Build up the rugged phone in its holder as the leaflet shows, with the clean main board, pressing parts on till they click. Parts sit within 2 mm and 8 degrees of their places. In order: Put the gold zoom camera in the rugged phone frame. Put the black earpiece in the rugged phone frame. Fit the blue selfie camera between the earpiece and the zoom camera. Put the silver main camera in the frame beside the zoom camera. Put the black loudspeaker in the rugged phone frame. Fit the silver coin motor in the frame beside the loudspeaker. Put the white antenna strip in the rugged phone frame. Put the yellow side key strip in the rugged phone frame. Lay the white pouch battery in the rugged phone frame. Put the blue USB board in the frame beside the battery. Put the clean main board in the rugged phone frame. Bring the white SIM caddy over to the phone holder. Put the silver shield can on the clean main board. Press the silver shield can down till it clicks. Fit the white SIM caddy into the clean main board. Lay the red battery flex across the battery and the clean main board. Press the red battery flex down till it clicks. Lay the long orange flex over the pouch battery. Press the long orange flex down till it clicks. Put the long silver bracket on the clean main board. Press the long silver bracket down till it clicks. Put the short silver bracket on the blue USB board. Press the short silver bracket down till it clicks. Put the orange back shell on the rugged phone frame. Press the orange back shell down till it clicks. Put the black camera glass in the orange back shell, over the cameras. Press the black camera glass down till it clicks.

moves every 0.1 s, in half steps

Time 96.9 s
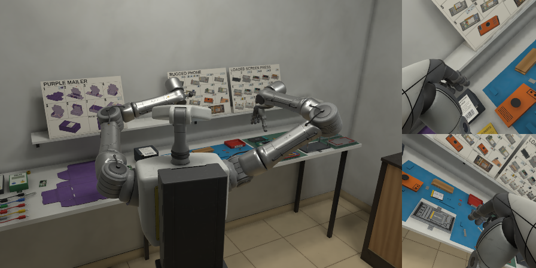C521 R578647657500600500472500596104t509490633i525612635m507613635r489613631e621604552 L468650681500600500528500404104t509510633i525388635m506387635r489387631e405627606

R498498497 L498498497
Li499500500m500502500
Li497500500m499521498r499511501
Li494500500m498547484r499545493
Li493500500m500558458r500563468
Lm501540454r501552444
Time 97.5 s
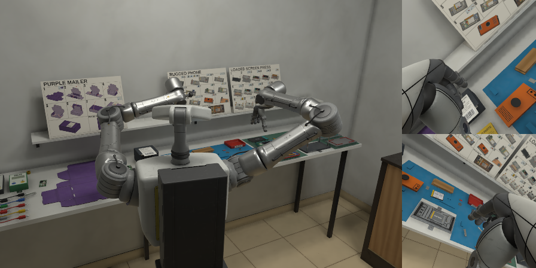C521 R577648657500600500472500596104t509490633i525612635m507613635r489613631e621604552 L468651681500600500528500404082t509510633i519388634m505437616r487434622e405627606

Lm502516468r502523451
Lm501504488
Lm500501493r500500492
Lm500500495
Ri499500500m500498500
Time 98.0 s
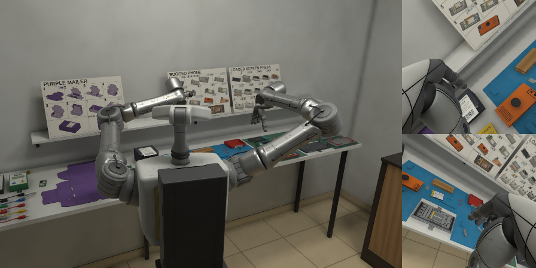C521 R577648657500600500472500596104t509490633i525612635m507613635r489613631e621604552 L468651681500600500528500404073t509510633i517389635m506453581r489457572e405627606

Ri497500500m499479498r500489501
Ri494500500m498453484r499455493
Ri493500499m500442458r499437468
Rm501460454r500448443
Rm502484468r500477450
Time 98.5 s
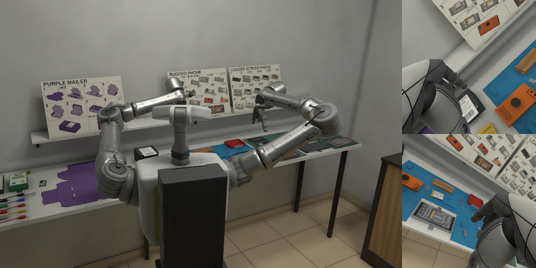C521 R577648657500600500472500596074t509490633i517612634m506549591r488544586e621604552 L468651681500600500528500404073t509510633i517389635m507453580r489457572e405627606

Rm501496488r501495478
Rm500499493r501500493
Rm500500495
Rr501501497
hold
hold
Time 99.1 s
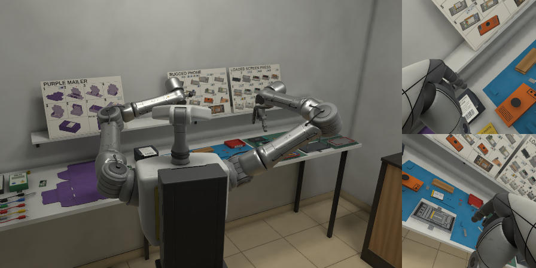C521 R577648657500600500472500596073t509490633i517612634m507547580r489544572e621604552 L468651681500600500528500404073t509510633i517389635m507453580r489457572e405627606

R499494496 L498494497
R499486496e502490506 L498486497e504490502
R498472497e502476506 L499474496e504476502
R498460497e502464506 L499462496e504464502
R498452497e503462508 L498452497e506458501
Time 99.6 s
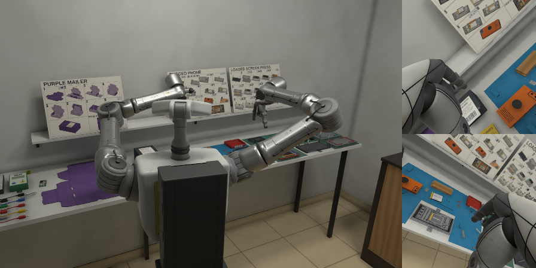C521 R578641657500600500472500596074t509490633i517612634m507547580r490544572e621599552 L468644681500600500528500404073t509510633i517389635m507453580r489457572e405622606

R499442498e501460509 L498442497e507452500
R499448498e501462509 L498448497e507454500
R499454496e503464508 L498454497e506460501
R498456497e503462508 L499456498e504460502
R498454497e502458506 L501454497e504458502
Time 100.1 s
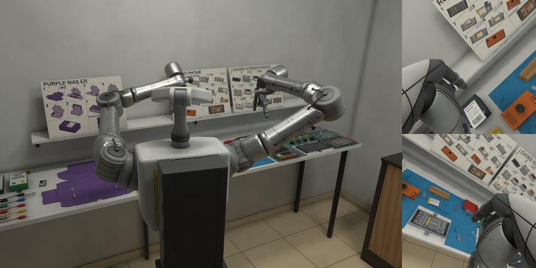C521 R577629657500600500472500596074t509490633i517612634m507547580r490544572e621588552 L468632681500600500528500404073t509510633i517389635m507453580r489457572e405610606

R498456497e502458506 L499456496e504458502
R499454496e502458506 L499456496e504458502
R498450497e502458506 L498452497e504456502
R498452497e502458506 L498452497e504456502
R498454497e502458506 L498452497e503456501
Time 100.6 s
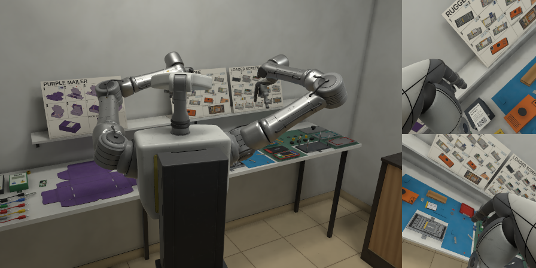C521 R577618657500600500472500596074t509490633i517612634m507547580r490544572e621576552 L468621681500600500528500404073t509510633i517389635m507453580r489457572e405598606

R499454496e502460506 L498454497e504458502
R499452496e502460506 L498454497e504458502
R498454497e503460508 L498454497e504458502
R498456497e501458509 L499456496e504458502
R498464497e502458506 L499464496e501462502
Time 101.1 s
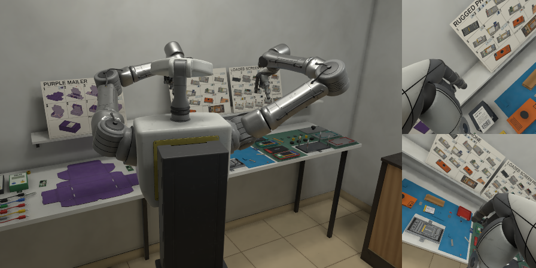C521 R578605657500600500472500596074t509490633i517612634m507547580r490544572e621565552 L468608681500600500528500404073t509510633i517389635m507453580r489457572e405587606

R498474497e501466504 L498476497e501474502
hold
hold
hold
hold
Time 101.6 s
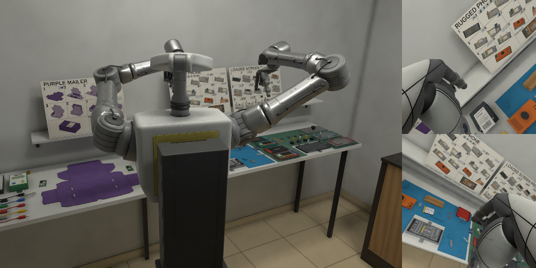C521 R577604657500600500472500596074t509490633i517612634m507547580r490544572e621560552 L468607681500600500528500404073t509510633i517389635m507453580r489457572e405583606

R499496496
hold
hold
hold
hold
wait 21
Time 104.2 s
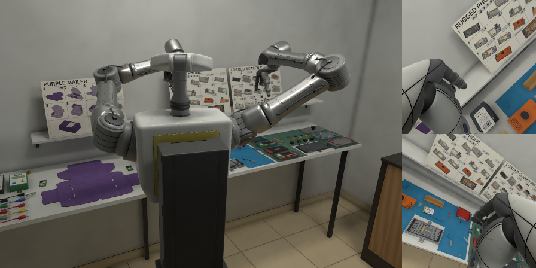C521 R578603657500600500472500596074t509490633i517612634m507547580r490544572e621560551 L468607681500600500528500404073t509510633i517389635m507453580r489457572e405583606

B501498500
B502493501
B504487503
B505482504
L504498499 B507476504
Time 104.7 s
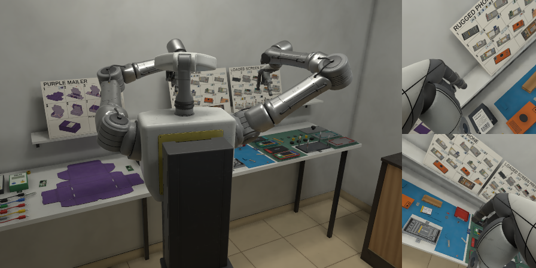C521 R581603661500600500471500596074t509490633i517612634m507547580r490544572e625560555 L471606684500600500529500404073t509510633i517389635m507453580r489457572e409583608

B509471505
B511466506
B512461507
B513456508
B515452509
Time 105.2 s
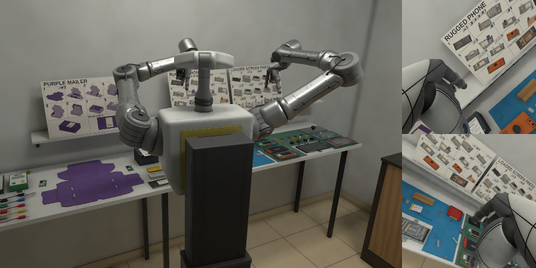C521 R595603675500600500469500595074t509490633i517612634m507547580r490544572e640560569 L485606695500600500531500405073t509510633i517389635m507453580r489457572e423583617

B516448509
B517445510
B518442511
B518441511
B519438511
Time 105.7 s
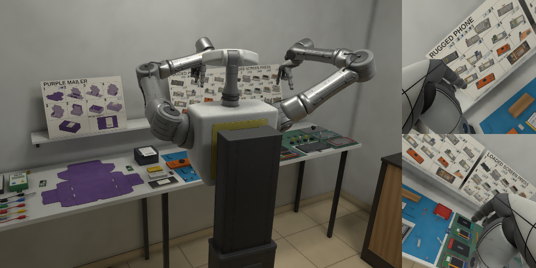C521 R615603696500600500465500594074t509490633i517612634m507547580r490544572e663560592 L504606712500600500535500406073t509510633i517389635m507453580r489457572e444583632

B519437511
B520437512
B520437512
B520436511
B519438511
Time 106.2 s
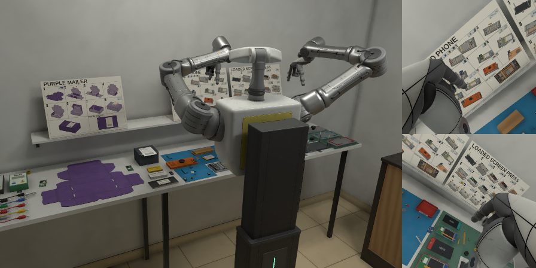C521 R636603721500600500462500592074t509490633i517612634m507547580r490544572e688560619 L524606733500600500539500408073t509510633i517389635m507453580r489457572e468583649

B519439511
B518441511
B517443510
B516447510
B516450509
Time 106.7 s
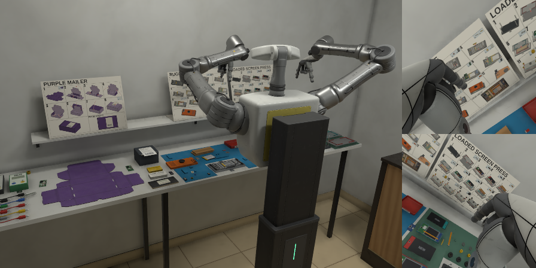C521 R654604744500600500458500591074t509490633i517612634m507547580r490544572e710560644 L542606751500600500542500409073t509510633i517389635m507453580r489457572e489583666

B514454508
B513458508
B511463507
B510468506
B508472505
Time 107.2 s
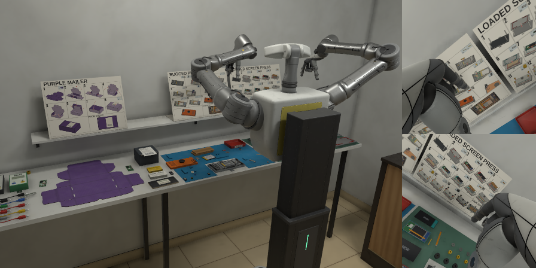C521 R665604759500600500456500590074t509490633i517612634m507547580r490544572e725560662 L552606763500600500544500410073t509510633i517389635m507453580r489457572e503583678

B507478504
B505484503
B503490502
hold
hold
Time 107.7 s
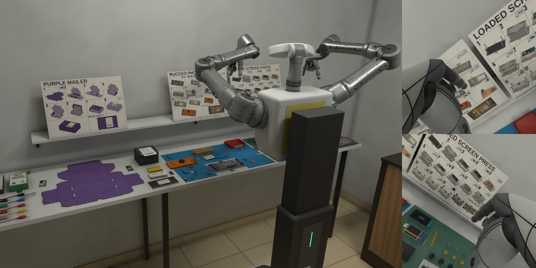C521 R669604765500600500455500589074t509490633i517612634m507547580r490544572e730560669 L556606768500600500545500411073t509510633i517389635m507453580r489457572e508583682

hold
hold
hold
hold
hold
